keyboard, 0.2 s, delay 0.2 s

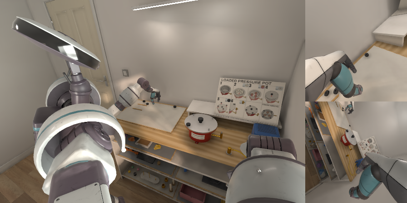R 338 502 357, 46 89 -6, 11 1 99, 34, tips 21 20 153, 21 96 155, 9 54 93. L -35 681 1294, -1 100 -2, -69 -2 -72, 30, tips 21 -24 153, 22 -93 155, 8 -55 93. Base. Camera 1640, -5 46 88, 100 10 0

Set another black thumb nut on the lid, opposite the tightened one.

L> a21 f5 w35 q8
